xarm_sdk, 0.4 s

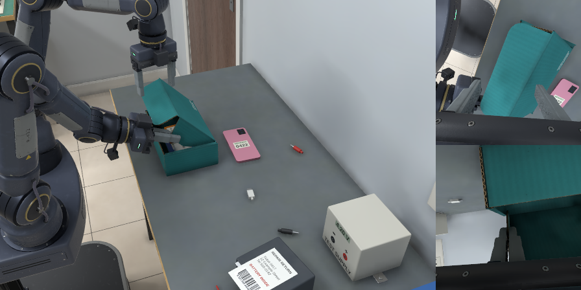R 449 -100 114, 92 -3 -39, 5 100 5, 2. L 433 3 217, -5 -1 -100, 95 31 -5, 83. Base. Camera 268 -1021 810, 24 75 -61, 94 -33 -2
right.set_servo_cartesian([448.6, -100.2, 114.3, 172.5, 66.8, 170.3])
right.set_gripper_position(16)
left.set_servo_cartesian([433.2, 2.7, 217.2, -177.1, -0.5, 108.1])
left.set_gripper_position(642)
base.move(0.0, 0.0, 0.0)

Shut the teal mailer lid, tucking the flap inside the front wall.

right.set_servo_cartesian([449.3, -100.3, 113.5, 172.5, 66.6, 170.2])
right.set_gripper_position(0)
left.set_servo_cartesian([468.2, 8.9, 187.4, -162.9, -0.3, 91.2])
base.move(0.1, 0.0, 0.0)
